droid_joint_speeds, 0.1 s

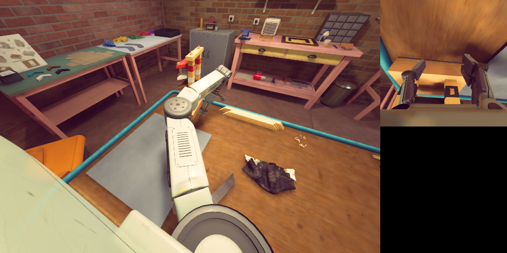R joints -46 95 92 58 103 100 65, 838 277 56, -9 33 -94, -97 -26 0, 80. Torso joints 610. Base. Head 29 46. Camera 227 39 561, 61 33 -72, 48 -88 0

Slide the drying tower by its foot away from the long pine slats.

[-0.23, 0.42, 0.07, 0.61, -0.49, 0.21, -0.34, 0.33, 0.004, 0.000, 0.000, 0.00, 0.00, 0.00]
